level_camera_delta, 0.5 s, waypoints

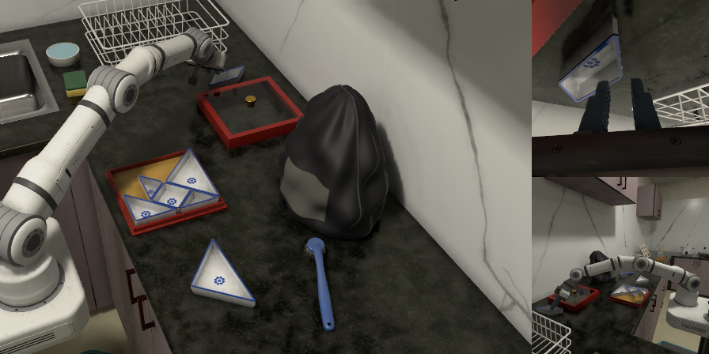R -127 1111 1770, 16 77 62, -97 0 25, 20. Base. Camera 1166, 2 66 75, 100 -3 0

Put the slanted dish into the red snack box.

R499522500500501499500 B500500500
